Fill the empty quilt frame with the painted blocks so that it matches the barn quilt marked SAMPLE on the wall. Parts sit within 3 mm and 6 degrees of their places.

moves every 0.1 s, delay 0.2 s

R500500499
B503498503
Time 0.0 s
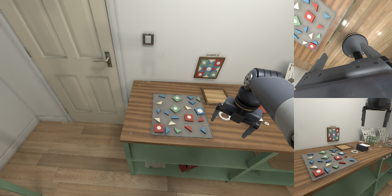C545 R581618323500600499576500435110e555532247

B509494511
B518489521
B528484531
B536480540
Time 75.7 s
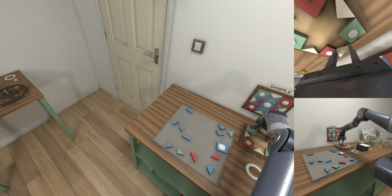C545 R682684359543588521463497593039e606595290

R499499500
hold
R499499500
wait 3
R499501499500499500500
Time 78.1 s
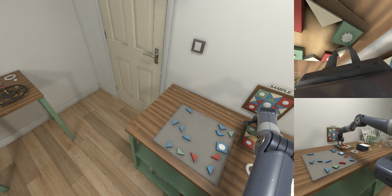C545 R683690361547588509486497599039e605608294

hold
hold
hold
R500499499501500500510
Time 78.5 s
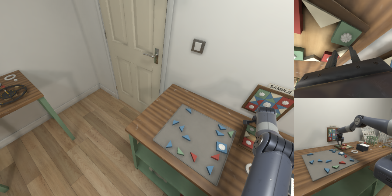C545 R683690361547588509487497599039e604609295

R500499499501500500506
R500499499500500500500
hold
hold
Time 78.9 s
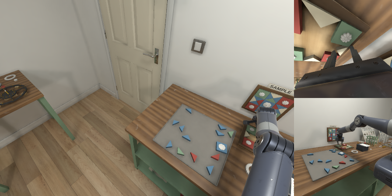C545 R683690361547588509487496599045e605608295

R499494499
R497488499
R489482498501501501500
R477480497502504503495
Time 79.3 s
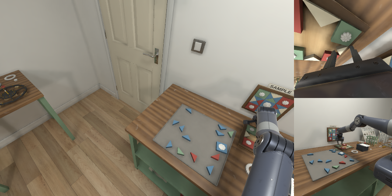C545 R682688361547588509487497599045e604608294

R459486496502506506500
R444495495502508508500
R437500495503510508500
R433500495503511509500
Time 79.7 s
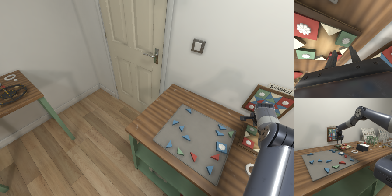C545 R670682360542590508494493600040e600594294

R434500494502511509500
R434500494502511509500
R434501495502511509500
R433501495502511510500
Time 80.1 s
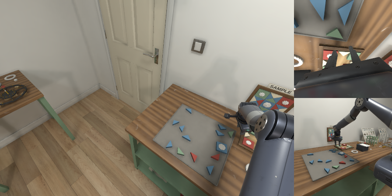C545 R641682358532594506511490599040e589579295

R432501494501511510500
R432500494501512509500
R432500495500512509500
R433500495500511509500
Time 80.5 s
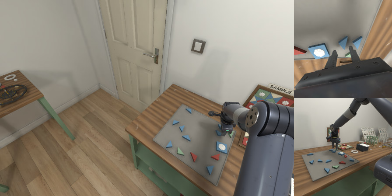C545 R612683356521598504529490595040e577570295

R434500495500511509500
R434500494500511509500
R438501495499511508500
R445503495499510507500
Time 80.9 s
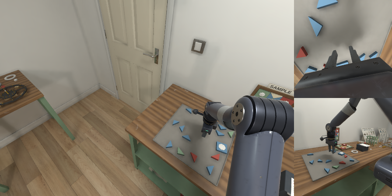C545 R584683354509600502546494588040e566564295

R463504497500507505500
R481503498500503504500
R493502499
R498500499
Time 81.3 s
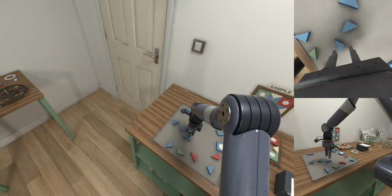C545 R564684353501600501557499582040e557563295

R499499499500500500500
hold
hold
hold
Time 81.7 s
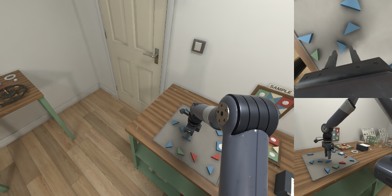C545 R563684353500600500557500582040e556563296

hold
R501499499
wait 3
R500504499
R500509499
R500513499
R500514499
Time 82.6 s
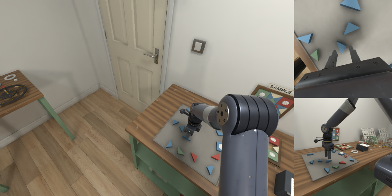C545 R563685353500600500557500582040e556563296

R500510499
R500505499
R501502499
R501500499500501500484
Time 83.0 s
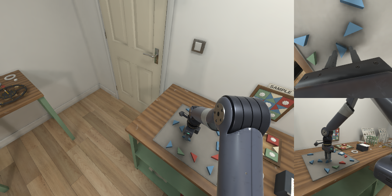C545 R563691353500600500557500582040e556567298

hold
hold
hold
R500498499
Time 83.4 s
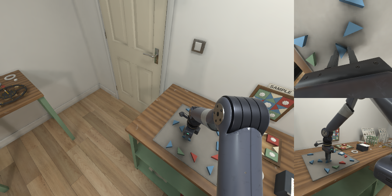C545 R563692353500600500558500581028e556567299

R500494499500500500495
R501488499
R505481499
R512477498
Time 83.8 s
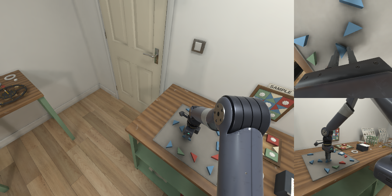C545 R563690353500600500558500581027e556567298

R528483498
R545493498
R558498498500501500500
R562499497
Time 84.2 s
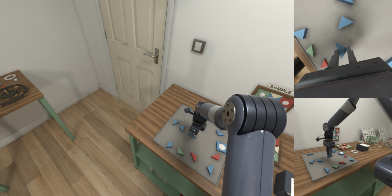C545 R572683353500600500558500581027e559563295

R564499497501501499500
R564499497500501499500
R565499497500501500500
R564499497500501500500
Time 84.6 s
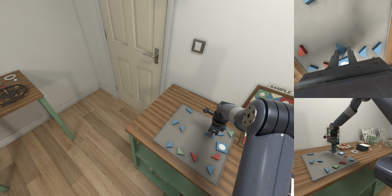C545 R599682352500600500559500581027e573566293

R564499497
R564499497500501499500
R564499497500502499500
R563499497
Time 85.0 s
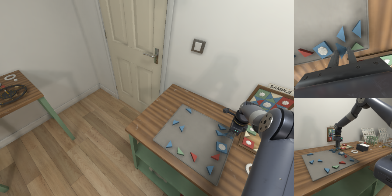C545 R627683351499600500560501580027e588574292

R559502498501501499500
R552505498
R535505498
R518505499500501500500
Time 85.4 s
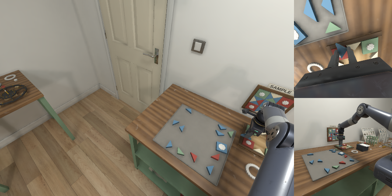C545 R653683351500600500562500579027e601589291

R506502500
hold
hold
hold
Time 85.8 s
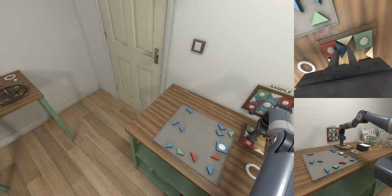C545 R661685350500600500562500578027e607599290

R500499499
R500500499
R500502499
R500504499500501500500
R500504499
R499505499
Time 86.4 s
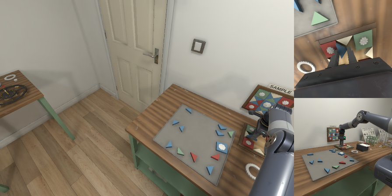C545 R661686350500600500562500578027e607600291

R499505499
R499505499
R500504499501500499500
R500504500
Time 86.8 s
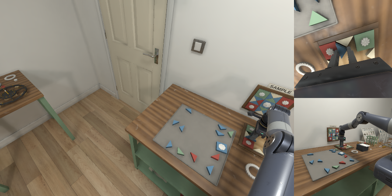C545 R661689350500600500563500578027e607601291

R498502500
R496502500
hold
R499500499500500500510
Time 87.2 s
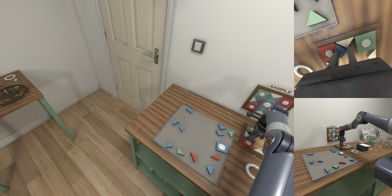C545 R660690350500600500563499578027e607601291

R500500499500500500506
hold
hold
hold
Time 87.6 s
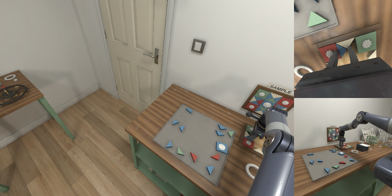C545 R660691351500600500563499578033e607601291

hold
R500495499
R498490500
R493483503
R485480507500501499507
R471485513501502499500
